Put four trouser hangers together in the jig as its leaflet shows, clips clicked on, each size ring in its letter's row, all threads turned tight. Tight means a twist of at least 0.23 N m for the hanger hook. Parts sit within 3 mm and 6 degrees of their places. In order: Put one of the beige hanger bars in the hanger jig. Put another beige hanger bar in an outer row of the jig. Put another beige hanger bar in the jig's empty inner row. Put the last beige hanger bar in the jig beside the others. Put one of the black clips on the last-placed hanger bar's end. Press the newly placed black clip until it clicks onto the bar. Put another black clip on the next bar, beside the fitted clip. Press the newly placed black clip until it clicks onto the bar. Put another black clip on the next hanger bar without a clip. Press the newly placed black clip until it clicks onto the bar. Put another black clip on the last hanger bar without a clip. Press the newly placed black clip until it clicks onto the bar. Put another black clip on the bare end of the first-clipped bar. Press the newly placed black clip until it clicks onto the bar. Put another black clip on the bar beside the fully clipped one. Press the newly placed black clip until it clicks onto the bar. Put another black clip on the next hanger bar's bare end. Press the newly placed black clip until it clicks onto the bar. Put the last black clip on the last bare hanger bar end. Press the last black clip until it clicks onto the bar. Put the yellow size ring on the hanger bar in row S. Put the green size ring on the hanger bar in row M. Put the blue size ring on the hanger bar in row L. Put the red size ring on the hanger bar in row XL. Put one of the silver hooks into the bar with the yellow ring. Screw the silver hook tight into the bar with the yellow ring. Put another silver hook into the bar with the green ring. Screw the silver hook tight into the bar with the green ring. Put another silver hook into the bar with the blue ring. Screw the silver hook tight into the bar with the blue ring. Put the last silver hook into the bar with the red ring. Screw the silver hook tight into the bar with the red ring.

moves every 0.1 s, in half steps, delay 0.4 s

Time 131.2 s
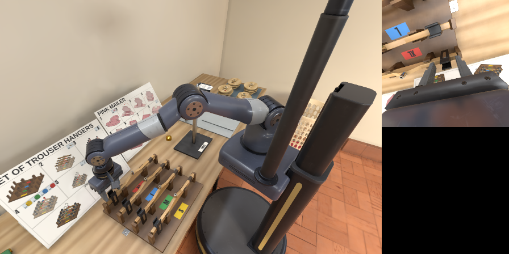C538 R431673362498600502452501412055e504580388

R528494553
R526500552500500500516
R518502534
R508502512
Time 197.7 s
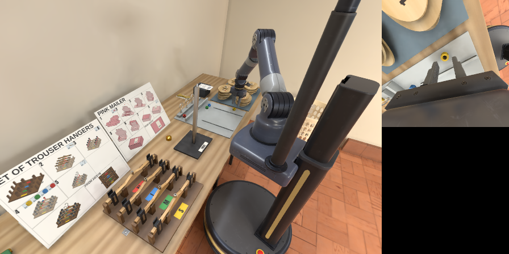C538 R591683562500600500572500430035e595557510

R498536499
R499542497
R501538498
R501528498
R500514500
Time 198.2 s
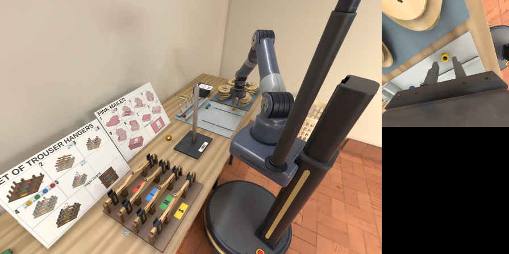C538 R591686562500600501572500431035e595560512

R500504500
hold
hold
R501498498500500500465
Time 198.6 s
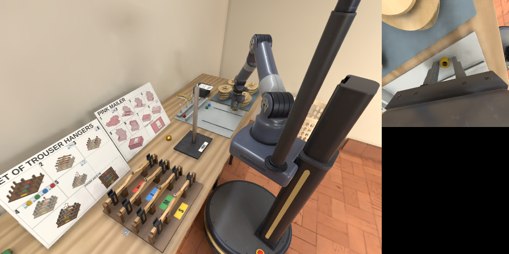C538 R591693561500600500572500431035e594564515

hold
hold
hold
hold
hold
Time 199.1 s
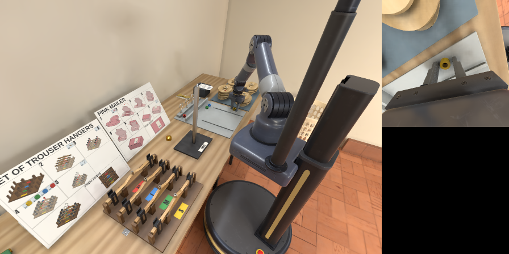C538 R591694562500600501572500431030e594565515

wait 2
R501484498
R500466496
R498440484
R494426467
R486434429
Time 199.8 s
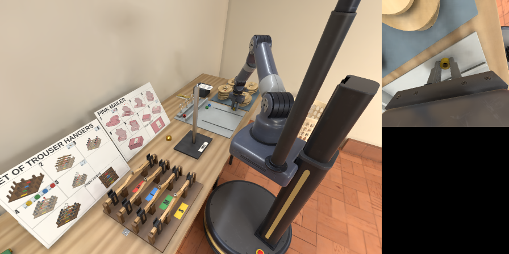C538 R591694562500600501572500431023e594564515

R478450393
R470462379
R467468378
R463470376497500501500
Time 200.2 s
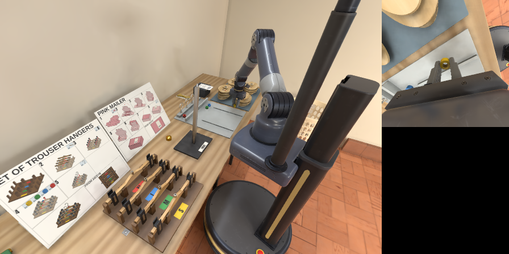C538 R590681556500600501572500431023e594551506

R460474377
R457476376497506501500
R452478376499512502500
R451480380499516502500
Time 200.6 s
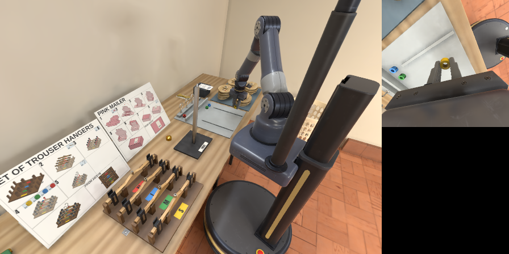C538 R584673531501600501572500431023e589537492

R447482378497516501500
R444484379497518501500
R442486380499520502500
R439488381499522502500
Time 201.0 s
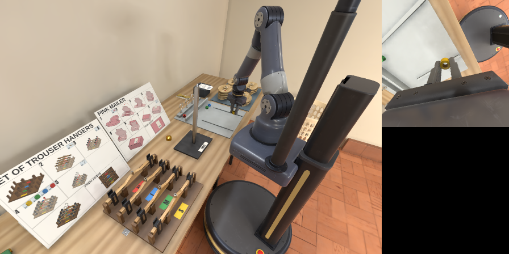C538 R575668504500600501568501427023e583528477

R438488385497524501500
R434490383497524501500
R433492381497526501500
R431494385497526503500
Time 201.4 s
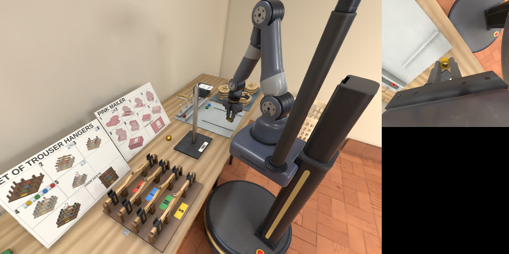C538 R563665478501600501557501418023e575524461

R430494386497528503500
R429496386496528500500
R429496386496530500500
R427496385497532501500
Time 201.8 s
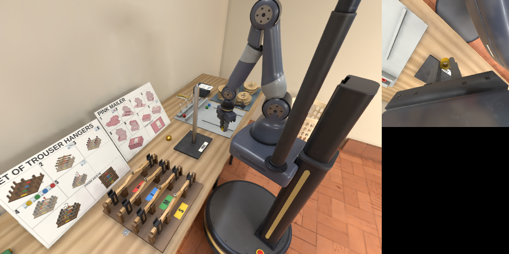C538 R550663453501600502541501409023e568522444

R428496387497532501500
R428498387496532500500
R427498385497532501500
R428496387497532501500
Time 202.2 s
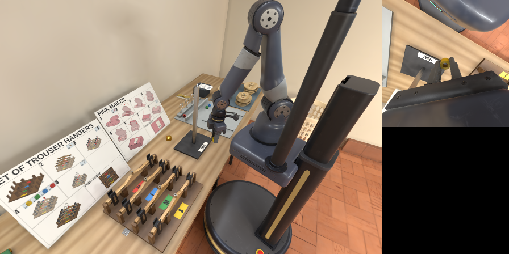C538 R535662429501600501520501402022e563524429

R427496385497534501500
R428496387497536501500
R430496388497536501500
R434496392497534501500
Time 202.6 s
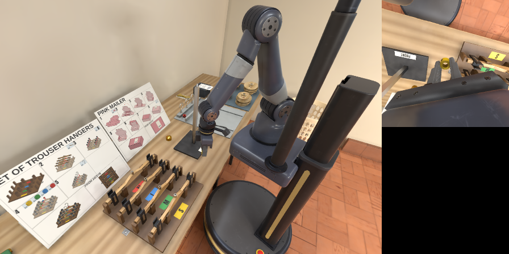C538 R520661405501600501497501400022e557529417

R438498398497530501500
R448504413498526499500
R457514426498524499500
R474524454499516502500
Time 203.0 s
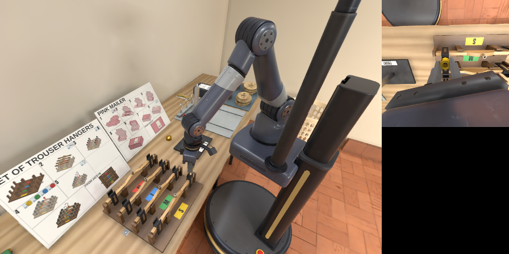C538 R505661381501600500471501404022e550537405

R489528480499506502500
R498518495
R500504500
hold
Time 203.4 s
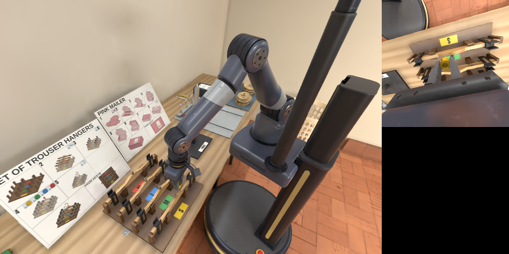C538 R495663362501600500453501412022e545546396

hold
hold
hold
hold
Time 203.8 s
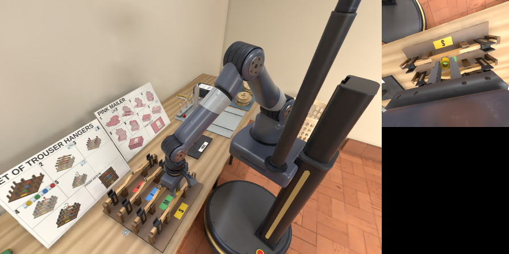C538 R494666361500600500452500412022e544548395

R503500503
hold
R501498503
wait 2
R501502503
R499506502
R499508502500502500500
R499508502
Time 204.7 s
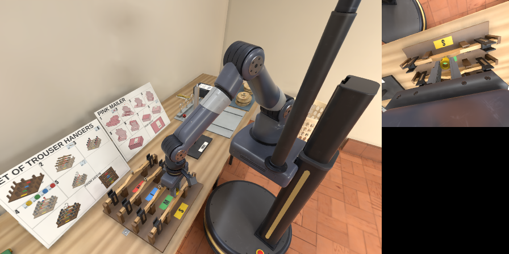C538 R494666361500600500452500412022e544548395

R499510502
R499510502
R500506500
R502504501
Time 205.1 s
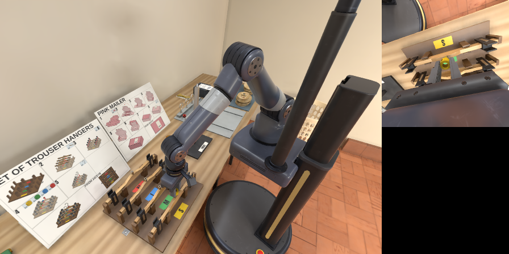C538 R494667362501600500452500413022e543549395

R502506501
R501508503
R501510503
R502510501
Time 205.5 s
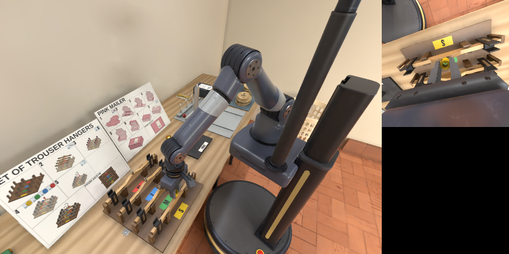C538 R493669362501600500452500413022e542550394

R502510501
R502510501
hold
hold
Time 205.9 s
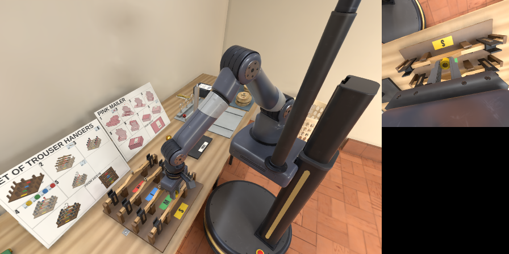C538 R493671362501600500452500413022e541551394

hold
R500500500500500500510
hold
R501498503
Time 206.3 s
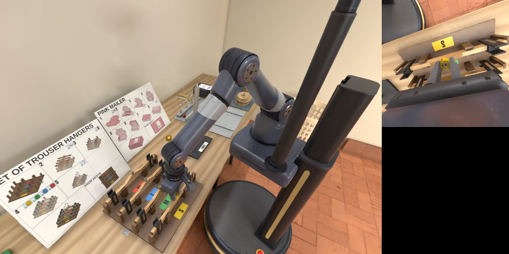C538 R494673362501600500452500413022e541552393

hold
hold
hold
R502484501
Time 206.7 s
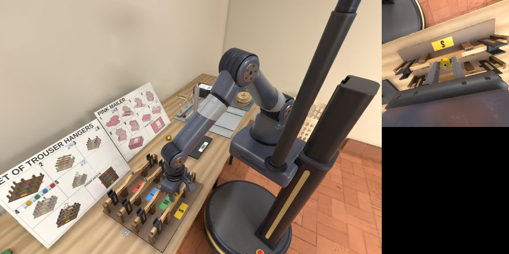C538 R493673361501600500452500413032e541552393

R505466504
R520452519500502500500
R539450542500504500500
R561462571500508500500
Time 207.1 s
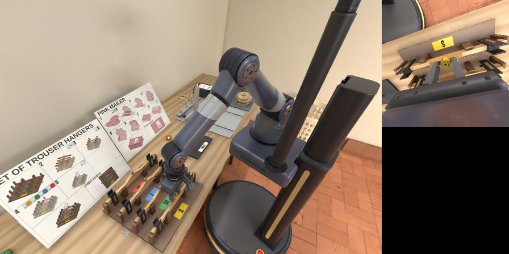C538 R493672362501600500452500413032e541551394

R576482593500512500500
R581492601500514500500
R580494605501514498500
R578496609501512498500
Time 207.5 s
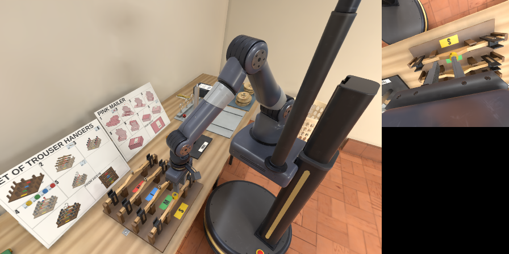C538 R501663370500600500449500414032e548541401

R576496614502512501500
R572498617502514501500
R566500617501514498500
R559500618501514498500
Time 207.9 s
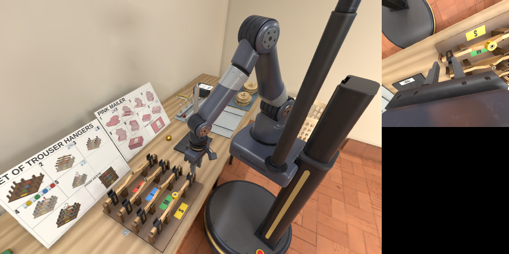C538 R518662393501600499441500420032e557530412

R557502623502514501500
R552504624502514501500
R548504629503514499500
R542504628503514499500
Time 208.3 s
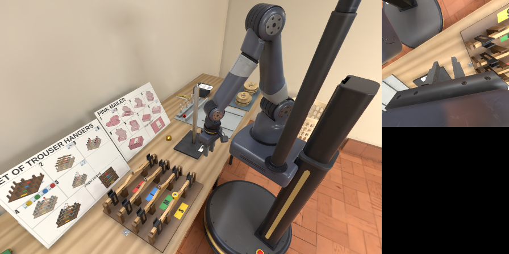C538 R532662418501600499432500426032e563525426

R537508628503514499500
R535510634503514499500
R527510633503514499500
R523510637503516499500
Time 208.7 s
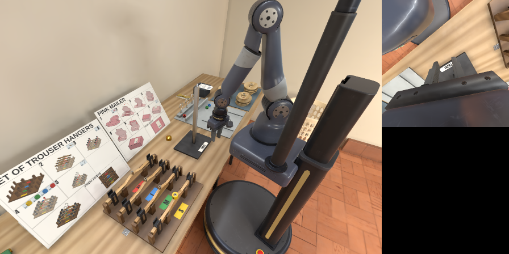C538 R542662444500600499425499434032e566523441

R518512638503514499500
R511514635504514500500
R506516635503514499500
R500516639503514499500
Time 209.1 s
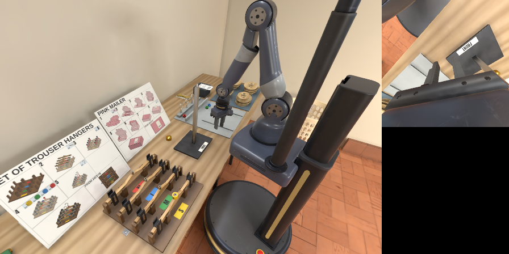C538 R549665472500600499418499443032e568525459

R497518637503514499503
R493518636502514501500
R487520634502512501500
R484520636503512499500
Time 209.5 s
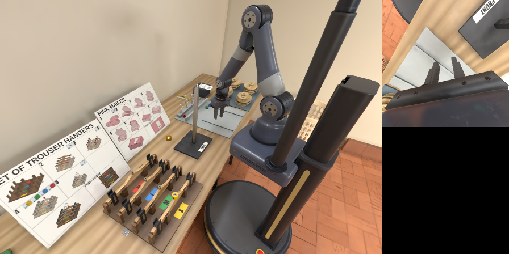C538 R550668501500600499413500451032e570531475

R480520630501512498500
R475522628502514501500
R472524623502512501500
R473528612502510501500
